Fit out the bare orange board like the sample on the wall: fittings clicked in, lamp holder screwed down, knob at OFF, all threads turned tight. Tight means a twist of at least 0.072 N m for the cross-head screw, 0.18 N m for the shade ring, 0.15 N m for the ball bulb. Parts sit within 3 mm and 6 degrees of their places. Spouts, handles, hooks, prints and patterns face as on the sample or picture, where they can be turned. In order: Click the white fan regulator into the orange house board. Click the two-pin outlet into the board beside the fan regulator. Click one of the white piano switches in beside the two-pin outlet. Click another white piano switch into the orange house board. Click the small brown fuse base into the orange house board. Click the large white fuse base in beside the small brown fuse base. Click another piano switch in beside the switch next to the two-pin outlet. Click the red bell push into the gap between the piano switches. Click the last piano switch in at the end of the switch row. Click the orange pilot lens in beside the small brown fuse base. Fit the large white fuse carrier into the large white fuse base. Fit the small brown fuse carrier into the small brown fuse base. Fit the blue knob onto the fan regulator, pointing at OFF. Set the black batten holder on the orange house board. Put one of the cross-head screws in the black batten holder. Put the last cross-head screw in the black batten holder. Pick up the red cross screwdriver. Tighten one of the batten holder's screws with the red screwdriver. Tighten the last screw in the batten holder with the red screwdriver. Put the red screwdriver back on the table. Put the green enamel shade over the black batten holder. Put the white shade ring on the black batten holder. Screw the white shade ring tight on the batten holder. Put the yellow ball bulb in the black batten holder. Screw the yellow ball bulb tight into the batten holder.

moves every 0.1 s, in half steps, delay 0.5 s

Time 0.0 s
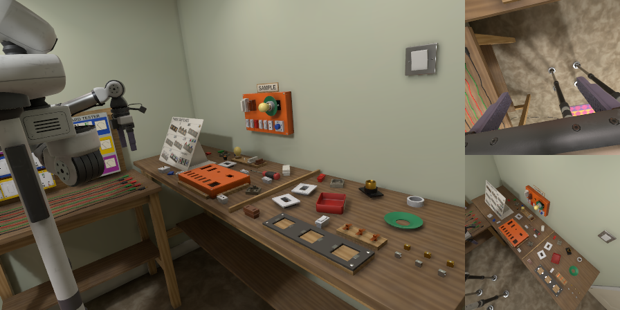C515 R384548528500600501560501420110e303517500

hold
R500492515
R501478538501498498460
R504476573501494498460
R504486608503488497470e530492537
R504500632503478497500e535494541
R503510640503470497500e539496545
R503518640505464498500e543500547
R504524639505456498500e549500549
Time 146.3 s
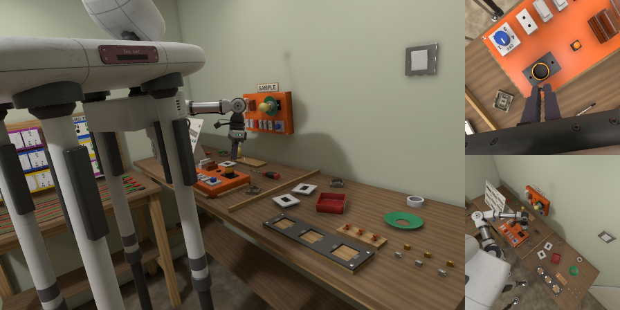C515 R486580551478597501499499600008e410519559

R499542497500546500500
R499526502500522500500
R500512500
hold
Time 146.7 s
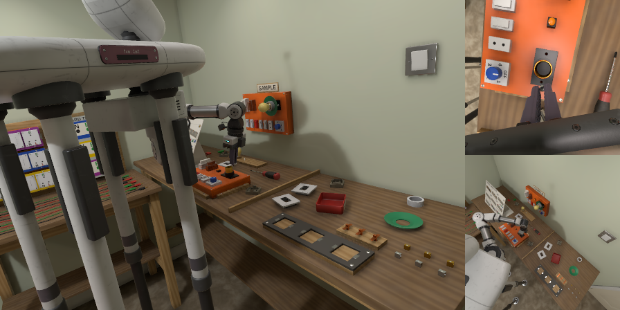C515 R485586546483597516568500573008e407525560

hold
hold
R502504501
R502506501
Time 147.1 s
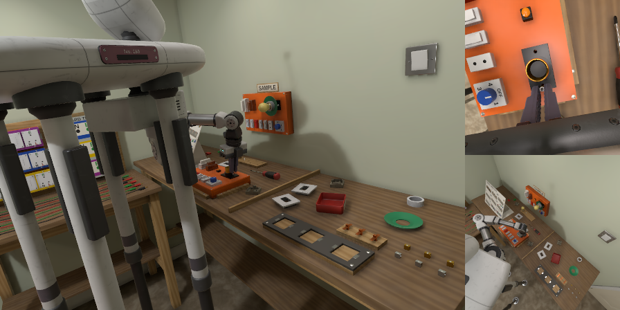C515 R484592545487597519582500557008e406528560

R500510500
R500512500
R500510500
hold
hold
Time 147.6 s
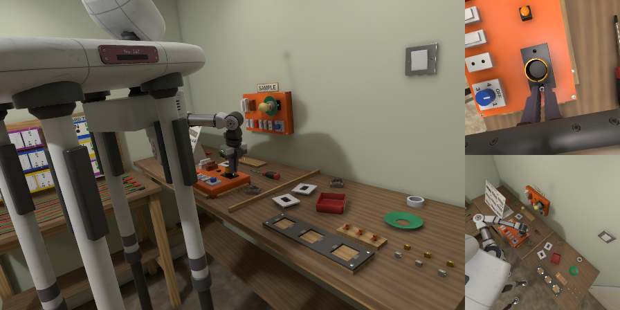C515 R485593545487597519582500557008e406528560

hold
R500508500
R500514500
R500512500
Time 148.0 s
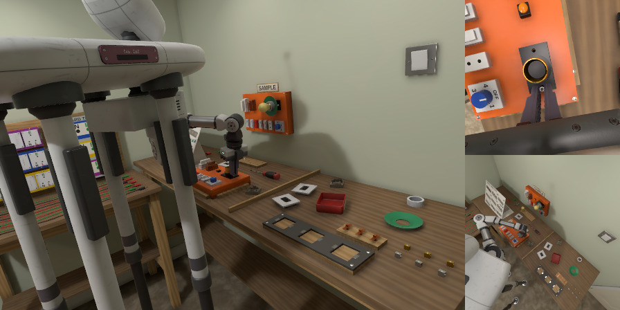C515 R485595545487597519582500557008e406529560

hold
hold
R500504500500500500510
R500504500500500500506
hold
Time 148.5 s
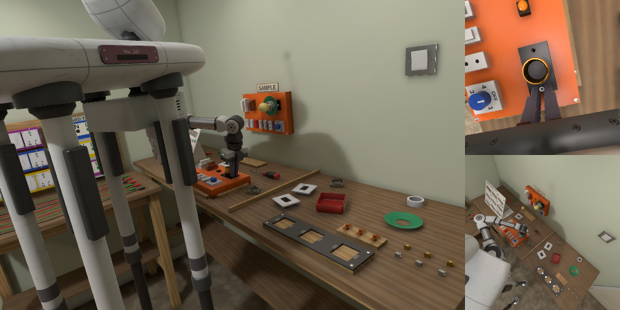C515 R485596545487597519582500557008e406530560

R500502500
hold
hold
hold
hold
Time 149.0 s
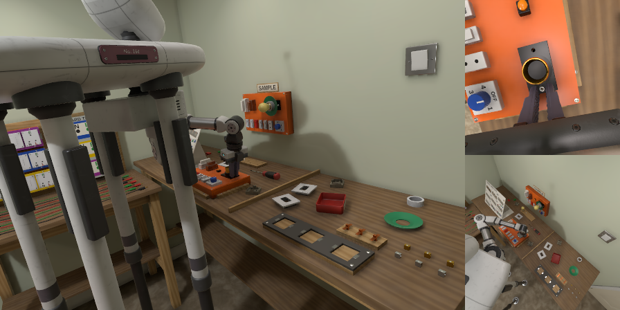C515 R485597545487597520582500557018e407530560

R500474500
R501446503500494500500
R499438513500468500500
R498448521500436500507e502460494
R498466530500410500500e509462495
R498484534500396500500e508474497
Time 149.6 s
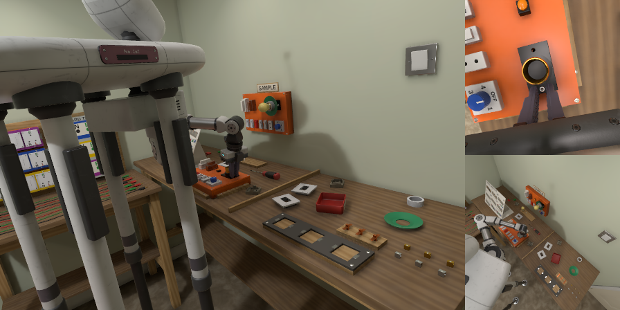C515 R485597545487597519582500557014e407530560

R500494537500392500500
R501496539500392500500
R502498540500392500500
R503500543500392500500
